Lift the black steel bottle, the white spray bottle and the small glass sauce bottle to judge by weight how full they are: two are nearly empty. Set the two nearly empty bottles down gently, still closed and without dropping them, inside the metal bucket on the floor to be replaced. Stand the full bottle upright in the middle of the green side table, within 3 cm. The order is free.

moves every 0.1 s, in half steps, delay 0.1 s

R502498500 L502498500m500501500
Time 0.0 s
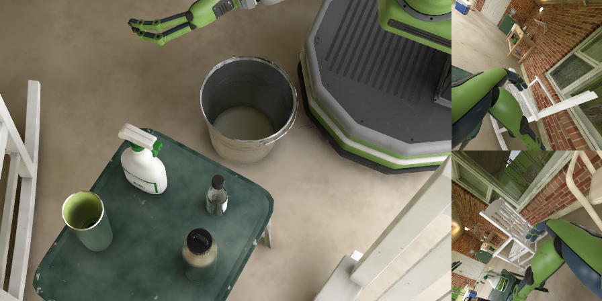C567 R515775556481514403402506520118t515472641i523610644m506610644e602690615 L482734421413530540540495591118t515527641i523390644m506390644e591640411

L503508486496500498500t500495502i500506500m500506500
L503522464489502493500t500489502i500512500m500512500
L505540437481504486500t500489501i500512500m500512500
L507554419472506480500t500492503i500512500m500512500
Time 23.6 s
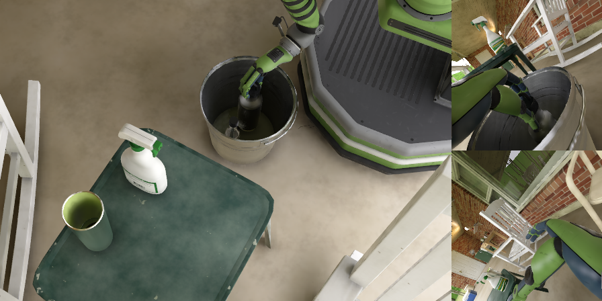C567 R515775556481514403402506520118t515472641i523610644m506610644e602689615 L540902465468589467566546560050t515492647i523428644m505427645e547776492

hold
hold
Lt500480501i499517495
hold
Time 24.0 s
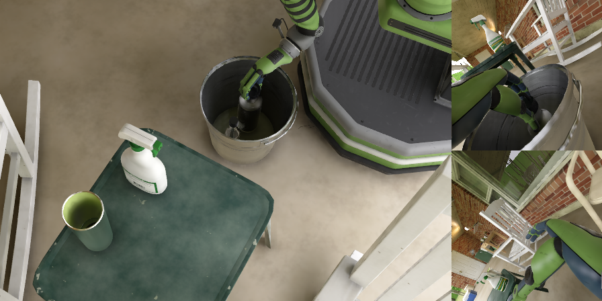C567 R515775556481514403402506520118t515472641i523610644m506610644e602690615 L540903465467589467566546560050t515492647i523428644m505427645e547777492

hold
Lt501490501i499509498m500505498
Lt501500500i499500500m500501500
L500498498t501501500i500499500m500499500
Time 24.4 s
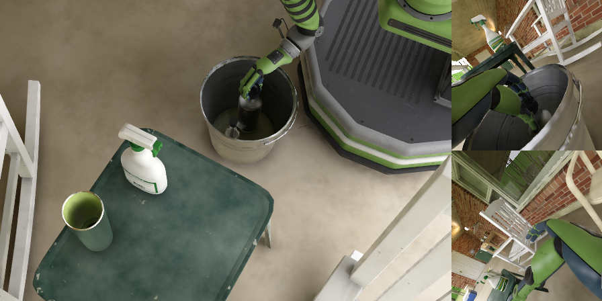C567 R515775556481514403402506520118t515472641i523610644m506610644e602690615 L540903465467589467566546560052t515494647i523427645m505426645e547777492

Lt501501500i500499500m500499500
Lt500501500i500498500m500498500
L500494500t500502500i500498500m500498500
L500478500500500502500t500509498i500489499m500489499
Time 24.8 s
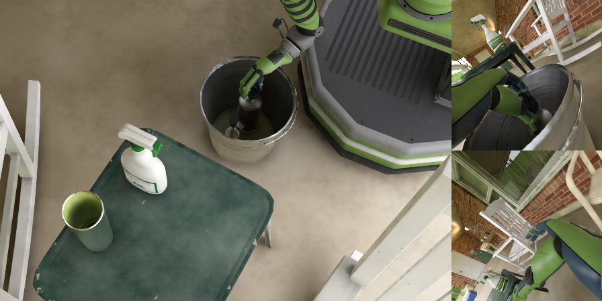C567 R515775556481514403402506520118t515472641i523610644m506610644e602690615 L540902465468589467566546560057t515496646i523424645m505424645e547777492

L500454500t500517496i500485499m501485499
L500420500t500513497i500489499m501489499
L500392500t500506498i500496500
L500370500t500499500e454392506
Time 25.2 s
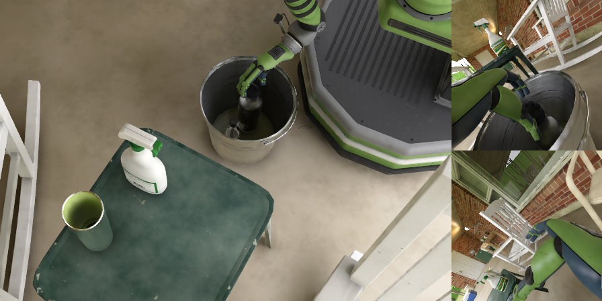C567 R515775556481514403402506520118t515472641i523610644m506610644e602690615 L540892465467588467565547560086t515511643i523410644m506410644e543768494

L498358498t500496500
L496354494
L495352492
L493354487
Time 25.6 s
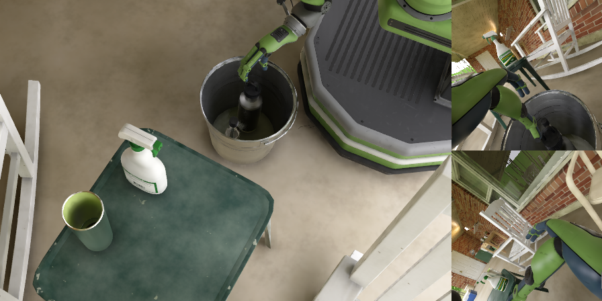C567 R515775556481514403402506520118t515472641i523610644m506610644e602690615 L539868465467589468566546560081t515506644i523410644m506410644e536747494

L486354481500498500500t500501500e472360478
L478358472e475360464
L469364460e478360450
L459372447
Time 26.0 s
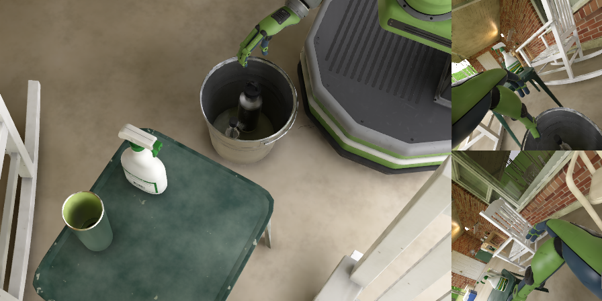C567 R515775556481514403402506520118t515472641i523610644m506610644e602689616 L536845461467589468565546560082t515507644i523410644m506410644e532724489

L448382434500498500500
L439392423
L435400415
L432408409502500500500
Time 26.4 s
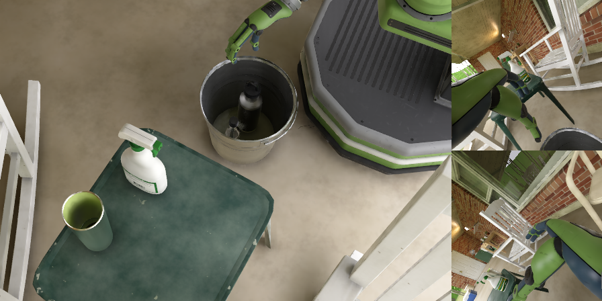C567 R515775556481514403402506520118t515472641i523610644m506610644e602690615 L527826449468589468565546561082t515507644i523410644m506410644e531702477

L430410407
L428412406e525386392
L428412406500498500500e535390393
L428414404
